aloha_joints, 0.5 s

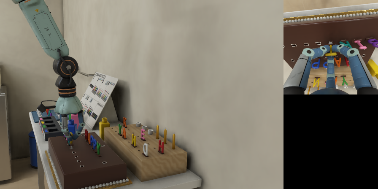R joints -4 14 135 0 23 -52, 346 28 112, 5 1 -100, 56 82 4, 6, tips 0 -11 147, 10 5 146, -9 5 147. Torso joints 315. Base. Camera 175 -924 433, 42 89 -17, 91 -42 2
[-0.073, 0.245, 2.354, 0.007, 0.410, -0.903, 0.04, 0.000, -0.011, 0.147, 0.010, 0.005, 0.146, -0.009, 0.005, 0.147, 0.315, 0.000, 0.000, 0.000]

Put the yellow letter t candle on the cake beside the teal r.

[-0.073, 0.290, 2.361, 0.008, 0.358, -0.904, 0.03, 0.000, -0.010, 0.147, 0.010, 0.005, 0.146, -0.008, 0.004, 0.147, 0.315, 0.000, 0.000, 0.000]
